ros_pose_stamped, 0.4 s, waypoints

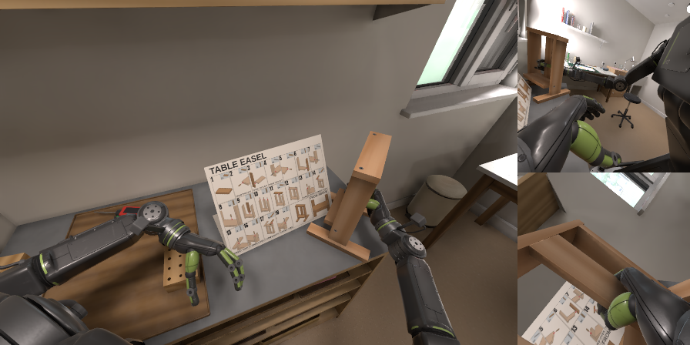R 660 -55 163, 22 97 9, 97 -22 7, 0, tips 16 42 119, 21 57 122, 5 43 118, -12 50 118, -27 95 107. L 233 182 161, -61 -59 -53, -58 79 -21, 79, tips 15 0 125, 21 -93 126, 4 -94 126, -12 -94 122, -27 -95 107. Base. Head 22 40. Camera 102 33 637, 71 29 -64, 37 -93 0
right_pose: {position: {x: 0.6598, y: -0.0554, z: 0.1625}, orientation: {x: -0.513, y: -0.440, z: -0.590, w: 0.442}}
right_gripper: {position: 0.0000}
right_thumb: {thumb_x: 0.0164, thumb_y: 0.0420, thumb_z: 0.1186}
right_index: {index_x: 0.0206, index_y: 0.0573, index_z: 0.1216}
right_middle: {middle_x: 0.0046, middle_y: 0.0432, middle_z: 0.1182}
right_ring: {ring_x: -0.0116, ring_y: 0.0499, ring_z: 0.1179}
right_little: {little_x: -0.0268, little_y: 0.0952, little_z: 0.1068}
left_pose: {position: {x: 0.2329, y: 0.1820, z: 0.1612}, orientation: {x: 0.226, y: -0.846, z: 0.236, w: 0.422}}
left_gripper: {position: 0.0787}
left_thumb: {thumb_x: 0.0154, thumb_y: 0.0003, thumb_z: 0.1246}
left_index: {index_x: 0.0208, index_y: -0.0934, index_z: 0.1257}
left_middle: {middle_x: 0.0037, middle_y: -0.0935, middle_z: 0.1258}
left_ring: {ring_x: -0.0125, ring_y: -0.0939, ring_z: 0.1218}
left_little: {little_x: -0.0274, little_y: -0.0947, little_z: 0.1072}
base: {forward: 0.0000, left: 0.0000, turn_left: 0.000}
head: {pan: 0.383, tilt: 0.697}

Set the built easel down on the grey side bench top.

right_pose: {position: {x: 0.6604, y: -0.0550, z: 0.1611}, orientation: {x: -0.521, y: -0.437, z: -0.586, w: 0.441}}
right_thumb: {thumb_x: 0.0170, thumb_y: 0.0648, thumb_z: 0.1088}
right_index: {index_x: 0.0203, index_y: 0.0475, index_z: 0.1186}
right_middle: {middle_x: 0.0047, middle_y: 0.0411, middle_z: 0.1171}
right_ring: {ring_x: -0.0116, ring_y: 0.0471, ring_z: 0.1165}
right_little: {little_x: -0.0270, little_y: 0.0927, little_z: 0.1080}
left_pose: {position: {x: 0.2329, y: 0.1822, z: 0.1612}, orientation: {x: 0.226, y: -0.846, z: 0.236, w: 0.422}}
left_gripper: {position: 0.0784}
left_thumb: {thumb_x: 0.0154, thumb_y: 0.0008, thumb_z: 0.1247}
left_index: {index_x: 0.0214, index_y: -0.0929, index_z: 0.1259}
left_middle: {middle_x: 0.0037, middle_y: -0.0933, middle_z: 0.1258}
left_ring: {ring_x: -0.0125, ring_y: -0.0934, ring_z: 0.1213}
left_little: {little_x: -0.0274, little_y: -0.0940, little_z: 0.1072}
base: {forward: -0.0002, left: 0.0000, turn_left: 0.000}
